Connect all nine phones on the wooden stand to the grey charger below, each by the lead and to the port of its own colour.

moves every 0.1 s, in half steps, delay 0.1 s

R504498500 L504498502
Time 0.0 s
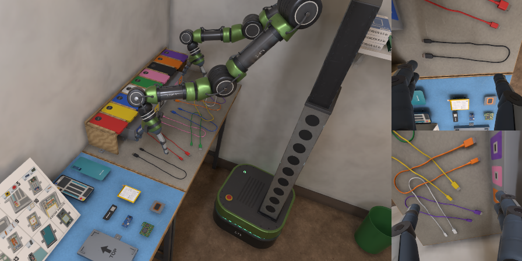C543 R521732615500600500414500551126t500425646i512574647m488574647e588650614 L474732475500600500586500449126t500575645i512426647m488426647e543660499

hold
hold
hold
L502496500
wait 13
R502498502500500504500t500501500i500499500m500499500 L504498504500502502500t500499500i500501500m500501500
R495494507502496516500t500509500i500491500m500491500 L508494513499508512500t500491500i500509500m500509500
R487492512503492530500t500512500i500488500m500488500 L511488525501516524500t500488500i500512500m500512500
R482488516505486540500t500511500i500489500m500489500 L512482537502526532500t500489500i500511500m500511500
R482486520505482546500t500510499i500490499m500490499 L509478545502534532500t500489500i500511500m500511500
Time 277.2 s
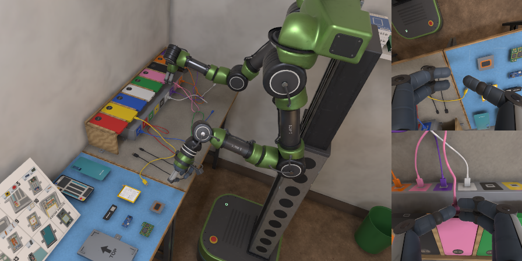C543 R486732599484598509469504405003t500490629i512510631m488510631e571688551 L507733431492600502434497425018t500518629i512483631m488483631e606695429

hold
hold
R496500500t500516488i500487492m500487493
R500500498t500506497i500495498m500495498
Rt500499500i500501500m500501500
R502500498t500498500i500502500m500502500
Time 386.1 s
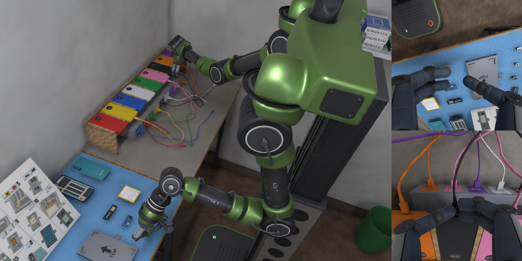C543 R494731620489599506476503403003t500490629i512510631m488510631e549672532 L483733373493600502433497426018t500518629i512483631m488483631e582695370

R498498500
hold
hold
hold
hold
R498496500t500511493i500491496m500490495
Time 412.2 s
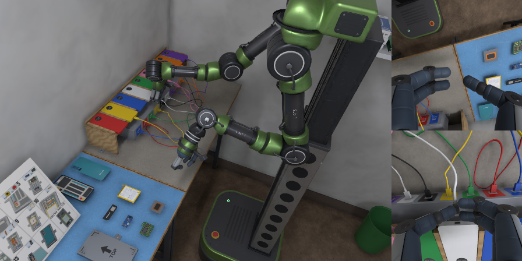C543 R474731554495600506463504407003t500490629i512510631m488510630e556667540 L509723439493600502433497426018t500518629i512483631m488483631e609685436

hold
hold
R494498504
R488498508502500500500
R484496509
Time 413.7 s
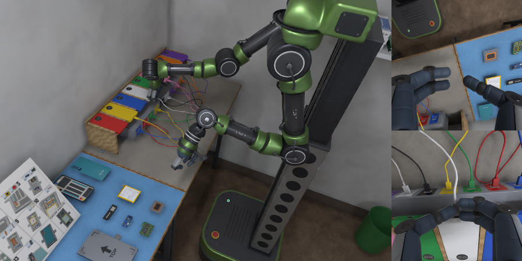C543 R470731557495600507463505407003t500491629i512510631m488510631e551663541 L509724439493600502433497426018t500518629i512483631m488483631e609685436

R500498500500496500500
R498498504500484500500
R498498506500474500500
R496496506500486500500
R494496502500504502500
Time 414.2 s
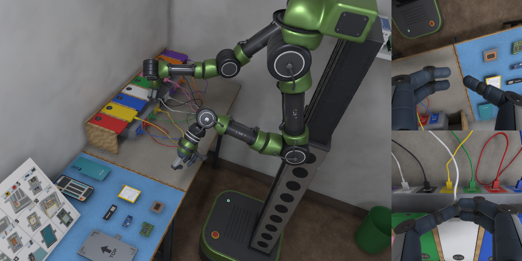C543 R469731557495600506472505404003t500491628i512510631m488510631e553664541 L509723439493600502433497426018t500518629i512483631m488483631e609685436

R494496504500502502500
R496498506500488504500
R498500506503482514500
R498502504507486524500
R498500504507494524500
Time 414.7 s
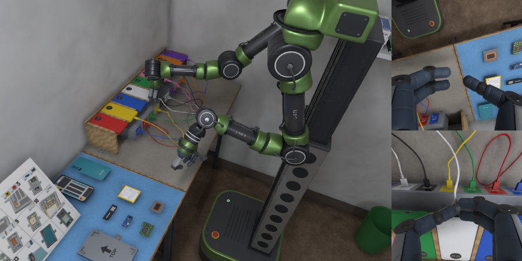C543 R469731557489599507476505403003t500491628i512511631m488511631e557668541 L509723439493600502433497426018t500518629i512483631m488483631e609685436

hold
R496498502
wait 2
R498496502t500515489i500487492m500487492
R500498500t500505497i500495498m500495498
R502498500t500499500i500501500m500501500
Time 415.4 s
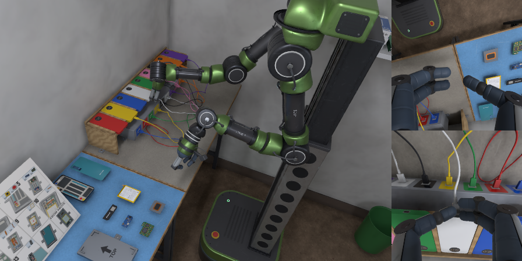C543 R469731557483598509477505403003t500491628i512511631m488511631e561671541 L509723439493600502433497426018t500518629i512483631m488483631e609685436

Rt500498500i500502500m500502500
R510500498500502506500t500496500i500504500m500504500
R522504497500506510500t500494500i500506500m500506500
R530506495499508514500t500495501i500504500m500504500
R532506495499510516500
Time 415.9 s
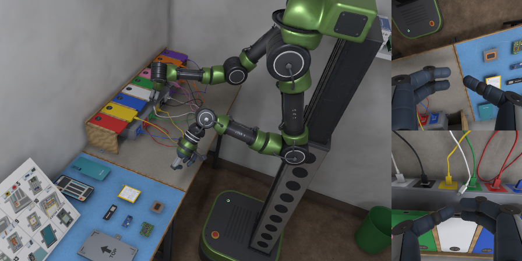C543 R470732557479597509475504403012t500486628i512515631m488515631e565674541 L509724439493600502433497426018t500518629i512483631m488483631e609685436

R532506495499508516500t500498501
R528506495499508516500m500500499
R520504497500506512500i500500499
R512502498
hold
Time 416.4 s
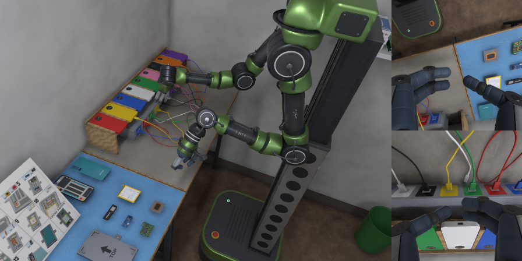C543 R476733556470595511469501405015t500483629i512516631m488516630e573679541 L509723439493600502433497426018t500518629i512483631m488483631e609685436

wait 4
R504498500
hold
hold
hold
R526502493500494498500
R549506486500488494500t500503499i500498500m500498500
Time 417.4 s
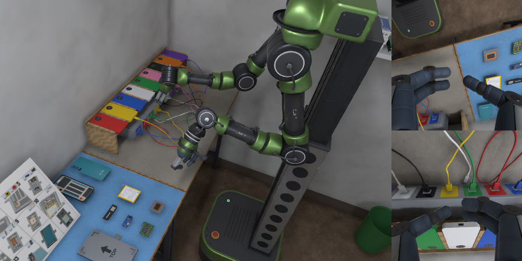C543 R477733556470595510469501405015t500483629i512516630m488516630e574680541 L509724439493600502433497426018t500518629i512483631m488483631e609685436

R567512481500476488500t500501500i500500501m500500501
R569516481503466484500t500503498i500498499m500498499
R563522484503460482500t500499500i500499500m500499500
R553524486501456480500t500499501
R547526488501456480500
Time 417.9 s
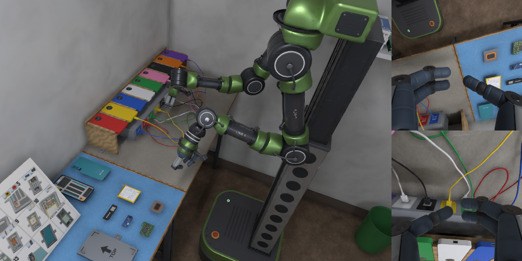C543 R489737552478597506492504400012t500485629i512514630m488514630e586685541 L509723439493600502433497426018t500518629i512483631m488483631e609685436

R542526490501456480500
R540530492503456480500
R538536491503454482500m500501500
R534550493503454486500
R530566495500456492500
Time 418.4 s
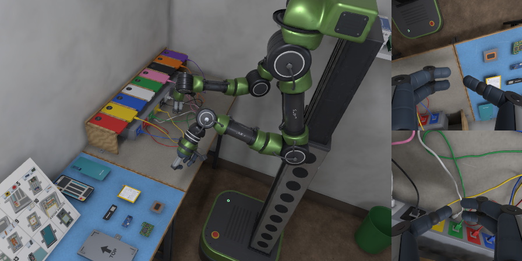C543 R497744550491600502525504403013t500484630i512514630m488515631e593687542 L509724439493600502433497426018t500518629i512483631m488483631e609685436

R520570497500464496500
R514566499500476498500
R506544500500486500500
hold
hold
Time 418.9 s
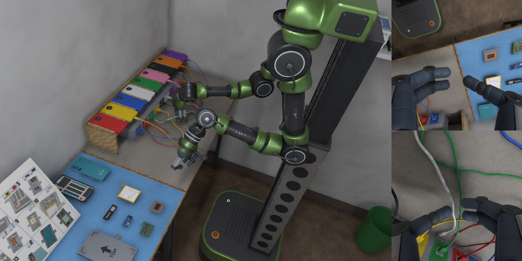C543 R500756549493600501541504409014t500484630i512514630m488515631e596688542 L509723439493600502433497426018t500518629i512483631m488483631e609685436

hold
hold
R500492506t500498500i500503500m500502500
R498488512
R498488512
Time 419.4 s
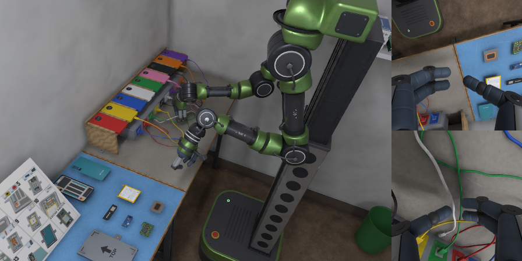C543 R500755550492600501541504409016t500483630i512516630m488516631e596688542 L509723439493600502433497426018t500518629i512483631m488483631e609685436

hold
hold
hold
R502510498
R502520498t500505500i500496500m500496500
R502520498i500495500m500495500
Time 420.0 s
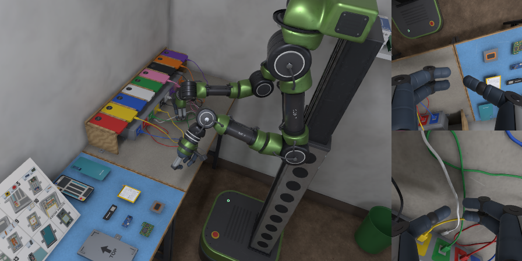C543 R499755551492600500541504409018t500482630i512517631m488517631e596688542 L509723439493600502433497426018t500518629i512483631m488483631e609685436

Rt500505500i500495500m500495500
Rt500505500i500495500m500495500
Rt500505500i500495500m500495500
Rt500505500i500495500m500495500
Rt500505500i500495500m500495500
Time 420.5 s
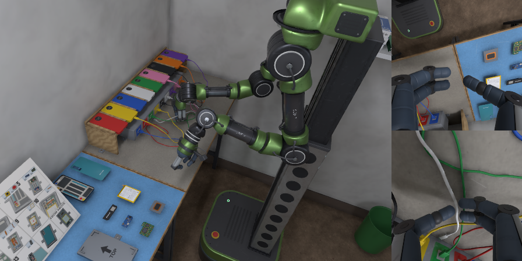C543 R499757551492600501541504409002t500490630i512510631m488509631e596688542 L509723439493600502433497426018t500518629i512483631m488483631e609685436

Rt500505500i500495500m500495500
Rt500506500i500495500m500495500
Ri500495500m500494500
Rt500502498i500499499m500498499
Rt500505496i500497498m500496497
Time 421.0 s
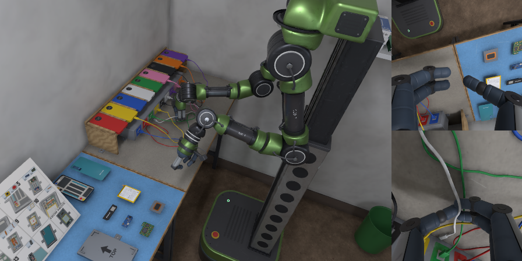C543 R499757551492600501541504409000t500495631i512504632m488505632e596688542 L509723439493600502433497426018t500518629i512483631m488483631e609685436

Rt500506496i500496498m500495497
Ri500496498
hold
hold
Rt500504497i500498498m500497498
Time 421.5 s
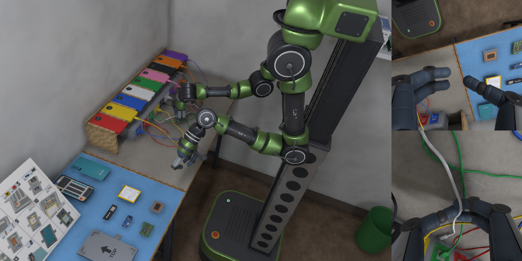C543 R499757551492600501541504409000t500496630i512503631m488505631e596688542 L509723439493600502433497426018t500518629i512483631m488483631e609685436

Rt500497499i500504500m500502499
Rt500490499i500510500m500508499
Rt500488500i500511500m500510500
Rm500509500
hold
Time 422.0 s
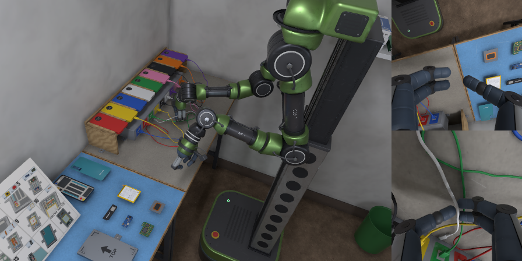C543 R499757551492600501541504409009t500486630i512512630m488512631e596688542 L509723439493600502433497426018t500518629i512483631m488483631e609685436

Rm500502500
hold
R502494500
R502482500
R502478500t500505500i500495500m500495500
hold
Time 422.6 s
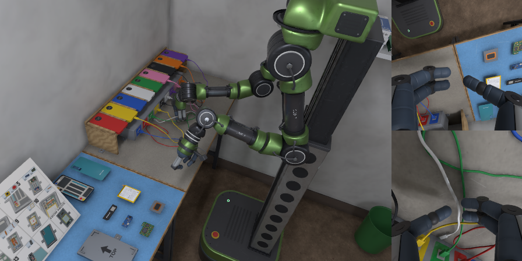C543 R499756551492600501541504409015t500483630i512515631m488515630e596688542 L509724439493600502433497426018t500518629i512483631m488483631e609685436

Rt500505500i500495500m500495500
Rt500506500i500495500m500495500
Rt500505500i500495500m500495500
Rt500505500i500495500m500495500
Rt500506500i500495500m500495500
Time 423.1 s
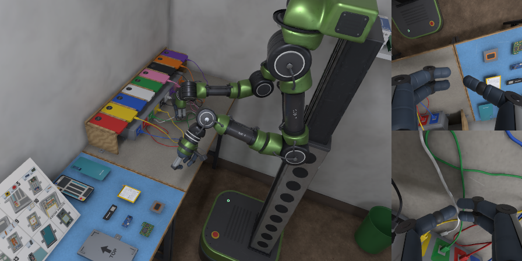C543 R499755551492600501541504409000t500491630i512508631m488508631e596688542 L509723439493600502433497426018t500518629i512483631m488483631e609685436

Rt500506499i500494499m500495499
Rt500501498i500494499m500494499
Rt500504497i500497498m500498498
Rt500506496i500496497m500496498
Rt500508496m500497498
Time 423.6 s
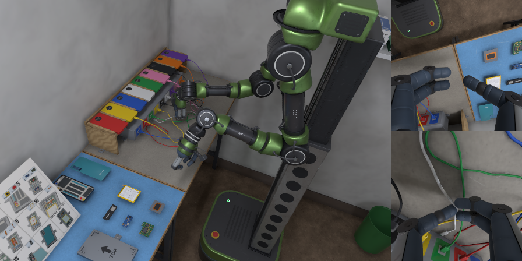C543 R499755551492600501541504409000t500492631i512506632m488505631e596688542 L509723439493600502433497426018t500518629i512483631m488483631e609685436

Rm500496498
hold
R506496500500502500500
R516484499500508500500
R530470499500514500500
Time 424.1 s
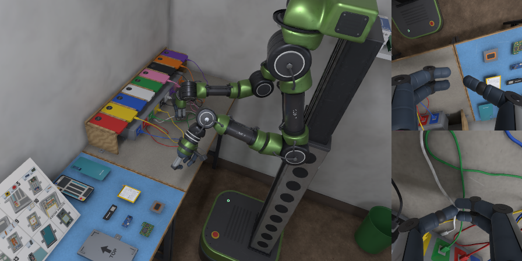C543 R500754551493600501540504408000t500493631i512506632m488506631e597688542 L509724439493600502433497426018t500518629i512483631m488483631e609685436

R542456498500522500500
R552446498500528500500
R554440498500536500500
R556440500500540500500
R552442500500544500500
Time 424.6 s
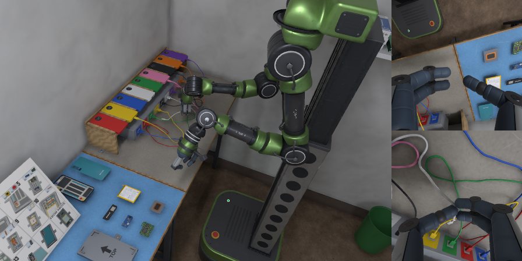C543 R509744551492600502521504402000t500493631i512506632m488506631e603689543 L509723439493600502433497426018t500518629i512483631m488483631e609685436

R550448502500546500500
R544454502500548500500
R538460503500546500500
R528472503500532498500
hold
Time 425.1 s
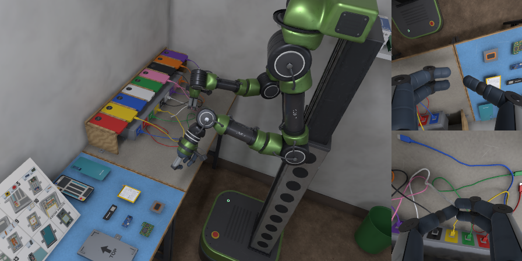C543 R518735551493600504489504401000t500493631i512506632m488506631e605689543 L509724439493600502433497426018t500518629i512483631m488483631e609685436

hold
hold
hold
R506510502500514500500
R510522506500528500500
R516536509500538500500
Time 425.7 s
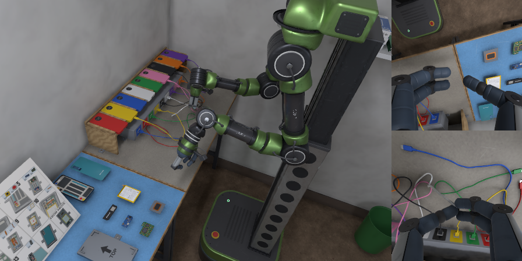C543 R519735551494600505483504401000t500494631i512506632m488506631e604689543 L509723439493600502433497426018t500518629i512483631m488483631e609685436

R518546507500538500500
R520554503500532500500
R522558501500524500500
R524560497500516500500
R526560495498512502500
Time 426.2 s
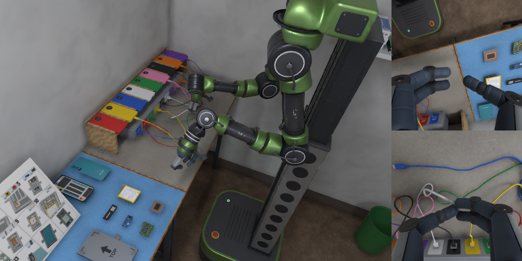C543 R522745552495600506461504408000t500494631i512506631m488506631e604689543 L509724439493600502433497426018t500518629i512483631m488483631e609685436

R528560491
R530558491500504500500
R530552491500502500500
R526546493500502500500
R518530495
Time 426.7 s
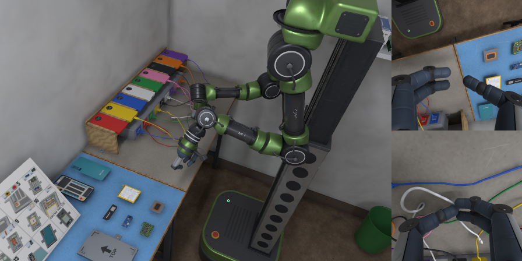C543 R527757551495600506457503410000t500494631i512506631m488505631e608690543 L509723439493600502433497426018t500518629i512483631m488483631e609685436

hold
hold
hold
hold
hold
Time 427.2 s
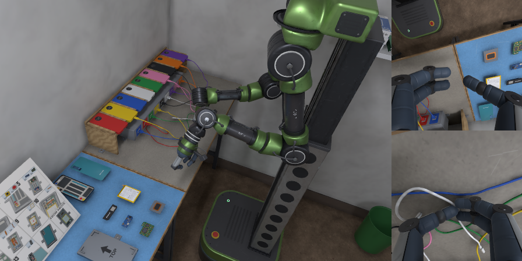C543 R529760550495600506457503410000t500494631i512506631m488505631e608690543 L509723439493600502433497426018t500518629i512483631m488483631e609685436

hold
R496476502
R490454504
R484434507500498502500
R484424511500498504500
R483420513502496506500
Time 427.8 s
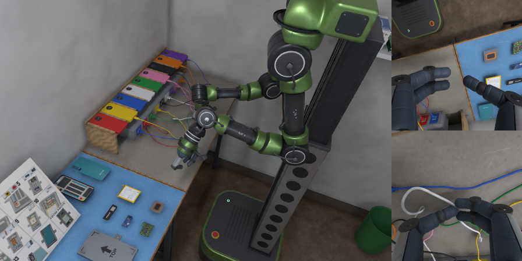C543 R527753551495600506457503410000t500494631i512506631m488505631e608690543 L509723439493600502433497426018t500518629i512483631m488483631e609685436

R485420517502494506500
R489424524502494506500
R493430536502496506500
R502452550502502502500
R514480561500506498500
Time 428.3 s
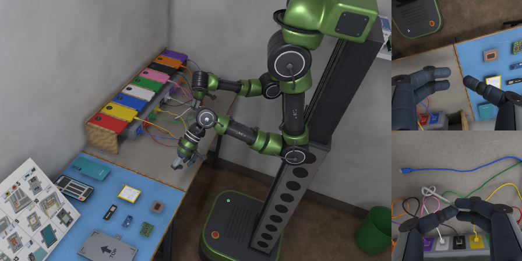C543 R524737556490599506460502408000t500494631i512506631m488505631e608690544 L509724439493600502433497426018t500518629i512483631m488483631e609685436

R520518555500510494500
R522546541498512492500
R523566523
R524574507500506496500
R526578495
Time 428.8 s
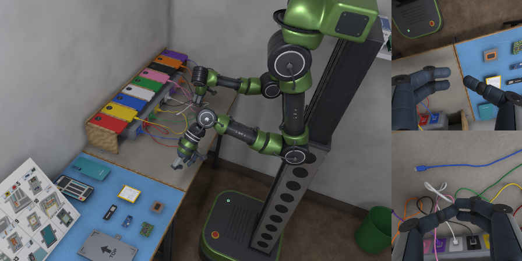C543 R527743565495600506454503411000t500494631i512506631m488505631e609690545 L509723439493600502433497426018t500518629i512483631m488483631e609685436

R528576491
R530570489
R528558489
R520538491
R512520494
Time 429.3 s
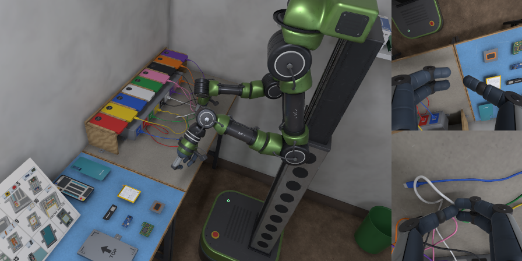C543 R533758563495600506454504411000t500494631i512506631m488505631e613690544 L509723439493600502433497426018t500518629i512483631m488483631e609685436

hold
hold
hold
R496476500
R490454500
